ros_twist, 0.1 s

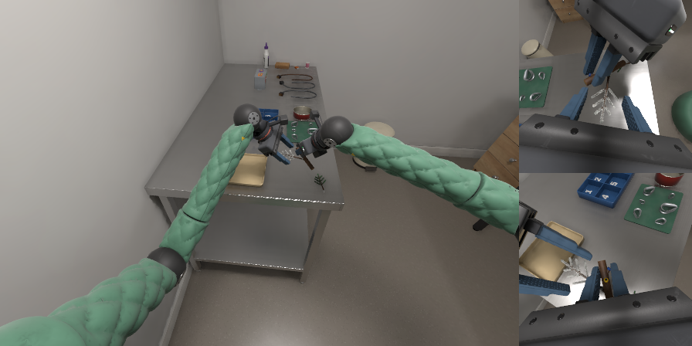R 798 -172 118, 58 28 -77, 51 -86 7, 20. L 781 -120 120, 6 -68 -73, -91 27 -32, 62. Camera 146 -6 632, 72 -1 -69, -2 -100 0

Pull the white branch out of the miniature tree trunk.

right_twist: {linear: {x: 0.000, y: -0.001, z: 0.000}, angular: {x: 0.00, y: 0.00, z: 0.00}}
right_gripper: {position: 0.000}
left_twist: {linear: {x: 0.000, y: -0.001, z: 0.000}, angular: {x: 0.00, y: 0.00, z: 0.00}}
left_gripper: {position: 0.062}
